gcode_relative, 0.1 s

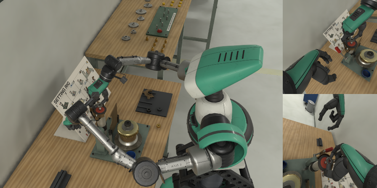R 542 -108 308, 1 0 -100, 77 64 1, 13, tips 17 27 107, 18 65 108, 6 45 63, -10 43 56, -22 42 51. L 584 60 342, -29 -7 -95, -70 69 17, 45, tips 15 -17 124, 23 -77 125, 6 -77 125, -10 -40 66, -21 -39 60. Base. Camera 350 922 1321, 0 -74 -67, -100 0 1

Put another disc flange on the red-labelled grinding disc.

T1 G91 G1 X0.3 Y0.4 Z-2.2 A0.0 B0.0 C0.0 S0.0
T2 G91 G1 X0.0 Y0.0 Z0.0 A0.0 B0.0 C0.0 S45.5
